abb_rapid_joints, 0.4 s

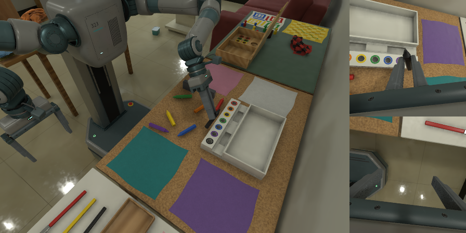R joints 21 118 -28 133 -74 69 -152, 330 -504 140, 0 0 -100, 0 -100 0, 128. L joints 98 13 -97 93 -118 67 -78, 737 -78 143, 57 -21 -79, 13 -93 34, 18. Torso joints 572. Base. Camera 891 -577 711, -36 55 -76, 83 55 0
T_ROB_R: MoveAbsJ [20.5,117.7,-27.9,133.0,-73.6,69.2,-151.7], vmax, fine, tool0;
T_ROB_R: g_MoveTo 128.0;
T_ROB_L: MoveAbsJ [97.7,12.7,-97.2,92.9,-117.8,66.9,-77.8], vmax, fine, tool0;
T_ROB_L: g_MoveTo 17.7;
Set_torso [572.1];
Set_base [0.0,0.0,0.0];

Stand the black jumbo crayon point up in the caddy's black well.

T_ROB_L: MoveAbsJ [98.8,9.9,-102.4,93.9,-126.9,63.8,-86.7], vmax, fine, tool0;
T_ROB_L: g_MoveTo 10.0;
Set_base [0.0,-0.1,0.0];
